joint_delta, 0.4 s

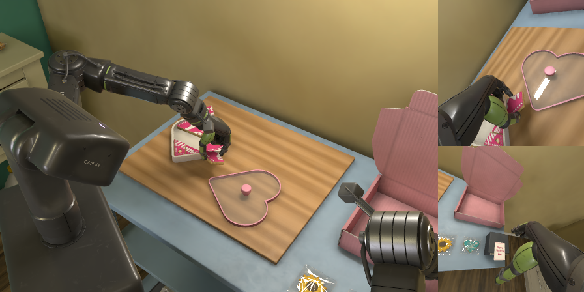R joints 106 63 -73 108 -100 91 -136, 479 -287 289, 1 1 -100, 100 0 1, 96, tips 15 -12 123, 21 106 124, 4 106 125, -13 107 122, -28 104 102. L joints 118 73 -122 118 73 -63 51, 442 323 86, -17 0 -99, -99 -3 17, 24, tips 15 -20 124, 15 -74 126, 6 -45 64, -10 -42 58, -21 -41 53. Torso joints 388. Base. Camera 47 -480 903, 34 67 -66, 88 -47 -1

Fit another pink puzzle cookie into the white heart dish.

R500499500500499500500500 L499587527376662506062485t501493499i501507499m500500500r500500500l500500500 B500500500
